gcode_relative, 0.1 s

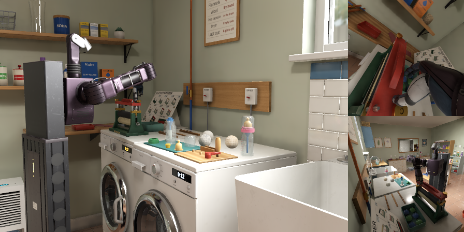R 539 122 1070, 0 0 -100, 58 82 0, 58, tips 17 7 105, 20 77 105, 5 78 105, -8 34 56, -18 33 50. Base. Camera -746 -1478 1157, 71 70 -9, 70 -71 0

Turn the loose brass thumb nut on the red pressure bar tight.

G91 G1 X2.4 Y1.3 Z0.0 A0.0 B0.0 C0.0 S60.5
M100 (thumb) -0.7 -1.2 0.1
